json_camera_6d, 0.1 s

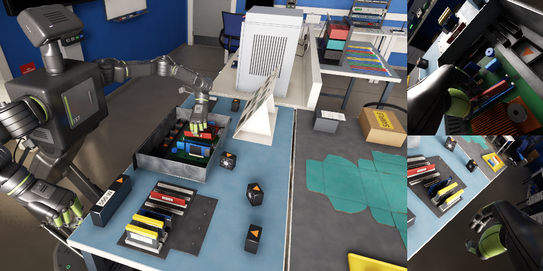R -339 212 661, -2 83 55, 100 4 -3, 21, tips 15 28 124, 23 65 125, 6 64 125, -10 40 66, -22 39 59. L -27 -13 1222, 10 81 58, 30 -58 76, 1, tips 15 -39 124, 25 -54 125, 6 -55 125, -10 -42 56, -22 -42 51. Base. Camera 745, 3 -83 -56
{"right": {"position": [-0.339, 0.212, 0.661], "rotation": [0.043, -0.552, 0.833, 0.999, 0.039, -0.025], "gripper": 0.021, "thumb": [0.015, 0.028, 0.124], "index": [0.023, 0.065, 0.125], "middle": [0.006, 0.064, 0.125], "ring": [-0.010, 0.040, 0.066], "little": [-0.022, 0.039, 0.059]}, "left": {"position": [-0.027, -0.013, 1.222], "rotation": [-0.948, -0.102, 0.302, 0.304, -0.576, 0.759], "gripper": 0.001, "thumb": [0.015, -0.039, 0.124], "index": [0.025, -0.054, 0.125], "middle": [0.006, -0.055, 0.125], "ring": [-0.010, -0.042, 0.056], "little": [-0.022, -0.042, 0.051]}, "base": [0.000, 0.000, 0.000]}

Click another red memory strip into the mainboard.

{"right": {"position": [-0.339, 0.212, 0.660], "rotation": [0.043, -0.553, 0.832, 0.999, 0.039, -0.026], "gripper": 0.021, "thumb": [0.015, 0.028, 0.124], "index": [0.023, 0.066, 0.125], "middle": [0.006, 0.065, 0.125], "ring": [-0.010, 0.041, 0.066], "little": [-0.021, 0.039, 0.059]}, "left": {"position": [-0.027, -0.010, 1.224], "rotation": [-0.948, -0.100, 0.302, 0.303, -0.575, 0.760], "gripper": 0.000, "thumb": [0.017, -0.055, 0.118], "index": [0.022, -0.045, 0.122], "middle": [0.006, -0.049, 0.122], "ring": [-0.010, -0.042, 0.057], "little": [-0.021, -0.042, 0.052]}, "base": [0.000, 0.000, 0.000]}
